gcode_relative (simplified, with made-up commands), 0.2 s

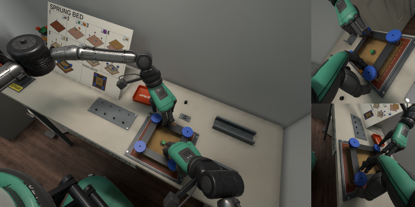R 413 -187 59, 0 0 -100, 37 93 0, 49, tips 15 15 124, 24 79 125, 6 78 125, -10 41 66, -21 40 59. L 519 -37 58, 3 -2 -100, 20 98 -1, 49, tips 15 -15 124, 24 -79 126, 6 -79 125, -10 -41 66, -21 -39 59. Base. Camera 257 -211 603, 45 34 -83, 65 -76 4

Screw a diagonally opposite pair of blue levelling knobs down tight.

T1 G91 G1 X0.0 Y0.0 Z0.0 A0.0 B0.0 C0.0 S49.4
T1 M100 (little) 0.6 -0.5 1.1
T2 G91 G1 X-1.4 Y0.5 Z-0.2 A0.0 B0.0 C0.0 S48.7
